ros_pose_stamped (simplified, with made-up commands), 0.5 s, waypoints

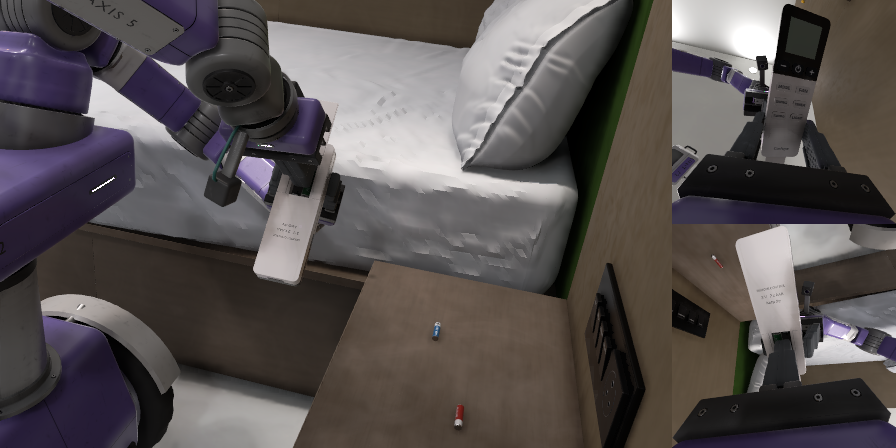R 449 23 355, 12 70 -70, -99 9 -9, 0. L 448 45 338, 21 -78 59, 98 15 -16, 53. Camera 634 -641 626, -19 88 -43, 96 25 9
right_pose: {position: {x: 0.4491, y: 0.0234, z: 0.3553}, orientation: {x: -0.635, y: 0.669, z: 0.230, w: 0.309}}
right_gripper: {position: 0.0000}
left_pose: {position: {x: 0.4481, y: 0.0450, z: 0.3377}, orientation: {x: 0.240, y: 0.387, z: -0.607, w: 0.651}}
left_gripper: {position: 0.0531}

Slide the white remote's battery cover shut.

right_pose: {position: {x: 0.4499, y: 0.0713, z: 0.4321}, orientation: {x: -0.652, y: 0.655, z: 0.269, w: 0.272}}
left_pose: {position: {x: 0.4476, y: 0.0430, z: 0.3390}, orientation: {x: 0.243, y: 0.385, z: -0.608, w: 0.651}}
left_gripper: {position: 0.0420}
